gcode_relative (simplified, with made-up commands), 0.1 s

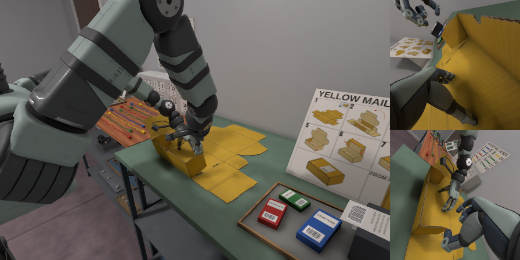R 485 -79 963, 14 13 -98, 58 79 18, 30, tips 12 10 91, 13 69 92, 5 37 63, -8 34 55. L 556 56 862, 6 -4 -100, -18 98 -5, 81, tips 12 15 101, 17 -89 104, 3 -90 105, -10 -90 102. Base. Camera 79 -575 1317, 58 70 -41, 75 -66 -6

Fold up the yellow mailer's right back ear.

T1 G91 G1 X17.6 Y-4.9 Z-2.6 A-0.4 B-1.3 C3.9 S30.1
T2 G91 G1 X0.0 Y0.0 Z0.0 A0.0 B0.0 C0.0 S76.9
